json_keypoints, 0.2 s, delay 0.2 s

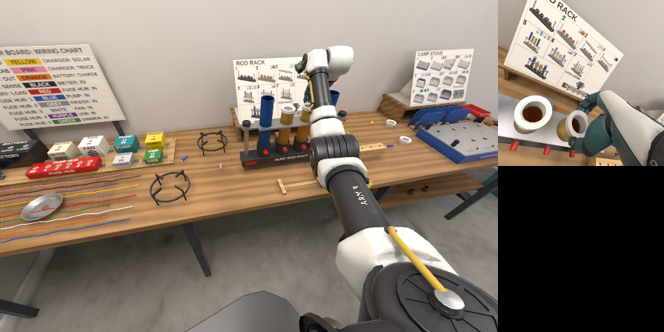R 603 -602 295, 1 0 -100, 86 -51 1, 48, tips 15 16 124, 25 78 125, 6 78 125, -10 43 56, -22 42 51. Base. Head -28 42. Camera 85 -44 649, 63 -35 -70, -47 -88 2
{"arm": {"points": [601.1, -601.4, 414.6, 573.4, -584.5, 294.2, 631.6, -618.8, 295.0], "thumb": [15.4, 15.5, 124.4], "index": [24.6, 77.8, 125.3], "middle": [6.4, 78.4, 125.0], "ring": [-10.3, 43.0, 56.1], "little": [-21.9, 41.8, 51.1]}, "base": [0.0, 0.0, 0.000], "head": [-0.487, 0.733]}

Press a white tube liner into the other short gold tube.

{"arm": {"points": [601.4, -601.3, 412.5, 578.2, -587.0, 292.4, 625.4, -614.8, 292.5], "thumb": [15.4, 14.5, 124.4], "index": [24.5, 78.9, 125.3], "middle": [7.2, 78.4, 125.0], "ring": [-10.7, 42.5, 55.7], "little": [-21.5, 41.7, 51.0]}, "base": [-0.1, 0.0, -0.001]}
